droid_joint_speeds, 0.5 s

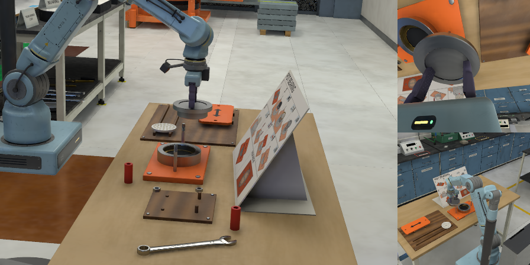R joints 9 30 3 90 -21 70 -25, 593 -68 153, 0 0 -100, 0 100 0, 59. Torso joints 459. Base. Camera 743 -1928 641, -7 95 -30, 100 8 4

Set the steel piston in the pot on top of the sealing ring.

[0.29, 0.04, -0.04, 0.06, 0.06, -0.13, -0.28, 0.00, 0.000, 0.000, 0.000, 0.000]
